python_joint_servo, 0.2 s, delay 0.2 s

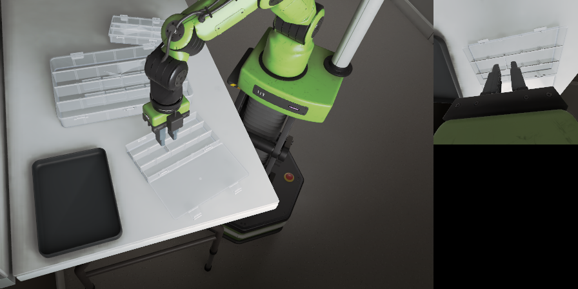R joints 9 43 -26 92 -25 45 -72, 437 -161 68, 0 0 -100, -89 47 0, 24. Torso joints 219. Camera 893 104 802, -55 -16 -82, -43 89 12
arm.servo_j([0.150, 0.754, -0.455, 1.609, -0.443, 0.781, -1.258])
arm.gripper.move(0.024)
torso.move(0.219)

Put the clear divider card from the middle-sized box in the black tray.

arm.servo_j([0.148, 0.806, -0.450, 1.629, -0.432, 0.712, -1.266])
